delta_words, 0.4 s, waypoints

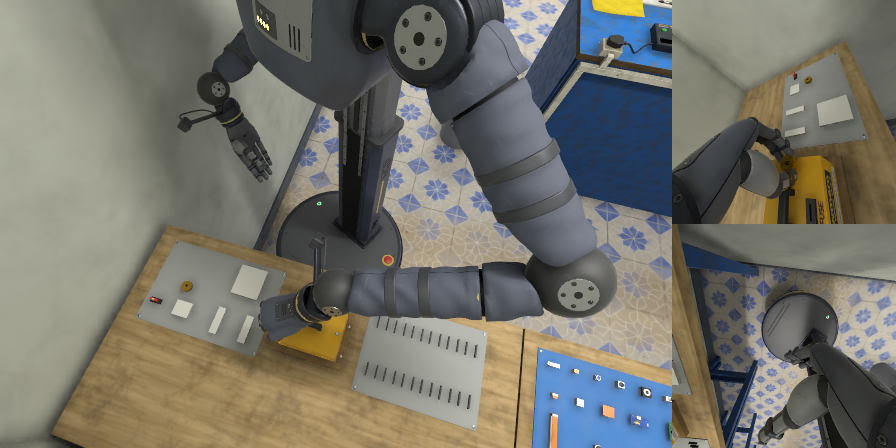R -200 776 526, 61 37 -70, -21 93 31, 96, tips 15 -12 123, 21 106 124, 4 106 125, -13 107 122, -28 104 102. L -109 744 149, 0 100 0, 99 0 14, 16, tips 16 -30 124, 24 -62 126, 6 -61 126, -10 -42 56, -22 -42 51. Base. Camera 847, -1 90 44, 100 1 0

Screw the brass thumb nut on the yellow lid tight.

R right 0 L right 0 ccw 35 open 10t500505500i499494500m500494500r501501501l500500501 B500500500
